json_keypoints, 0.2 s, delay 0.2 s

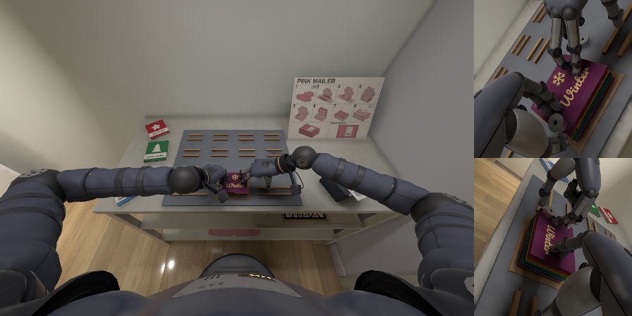R 430 -71 60, 3 15 -99, 17 97 15, 96, tips 16 -9 124, 24 102 126, 6 102 125, -10 40 66, -21 39 59. L 411 67 71, 0 0 -100, -87 50 0, 31, tips 15 -24 125, 23 -70 125, 6 -70 125, -10 -40 66, -21 -39 59. Base. Head 0 52. Camera 125 0 615, 61 0 -79, 0 -100 0
{"right": {"points": [426.4, -89.2, 178.7, 419.9, -127.4, 51.2, 440.2, -14.6, 69.2], "thumb": [15.5, -8.7, 124.1], "index": [23.7, 102.1, 125.5], "middle": [6.1, 102.5, 125.1], "ring": [-10.2, 40.0, 66.1], "little": [-21.2, 39.0, 59.4]}, "left": {"points": [410.5, 67.0, 190.9, 388.3, 79.4, 70.8, 433.0, 53.9, 70.9], "thumb": [15.4, -23.6, 124.6], "index": [23.4, -70.2, 125.5], "middle": [6.4, -70.0, 125.5], "ring": [-9.8, -40.2, 65.6], "little": [-21.3, -38.6, 59.2]}, "base": [0.0, 0.0, 0.000], "head": [-0.001, 0.909]}

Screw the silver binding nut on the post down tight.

{"right": {"points": [426.8, -88.7, 176.7, 419.8, -127.7, 49.6, 440.0, -15.5, 66.3], "thumb": [15.6, -8.8, 124.1], "index": [23.7, 102.3, 125.6], "middle": [5.4, 101.3, 126.1], "ring": [-10.2, 40.0, 66.2], "little": [-20.9, 39.0, 59.4]}, "left": {"points": [411.1, 66.9, 190.9, 389.9, 77.8, 70.9, 432.7, 55.5, 71.0], "thumb": [15.4, -28.2, 124.6], "index": [23.5, -65.7, 125.5], "middle": [6.4, -67.4, 125.5], "ring": [-9.9, -40.2, 65.7], "little": [-20.6, -38.7, 58.9]}, "head": [-0.001, 0.907]}
